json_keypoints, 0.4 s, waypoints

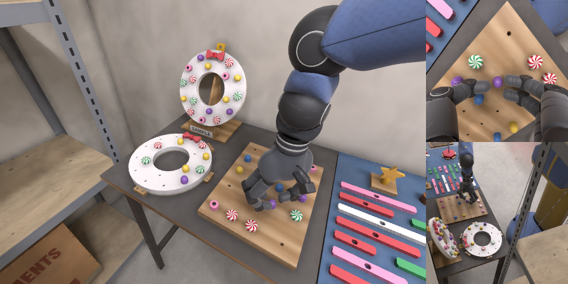R 698 -139 838, 0 1 -100, -58 82 0, 23, tips 0 -23 159, 15 22 160, -15 22 160. Base. Camera 366 -137 1263, 70 34 -62, 43 -90 -1
{"arm": {"points": [697.3, -140.4, 957.5, 710.0, -156.8, 837.4, 685.4, -121.9, 837.6], "thumb": [0.0, -23.4, 158.6], "index": [15.2, 21.6, 159.7], "middle": [-15.2, 21.9, 159.7]}, "base": [0.0, 0.0, 0.000]}

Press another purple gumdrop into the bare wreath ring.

{"arm": {"points": [696.7, -140.5, 944.2, 709.8, -156.8, 824.1, 685.1, -122.0, 824.3], "thumb": [0.0, -23.3, 158.6], "index": [15.2, 21.9, 159.8], "middle": [-15.2, 21.3, 160.2]}, "base": [0.0, 0.1, 0.000]}
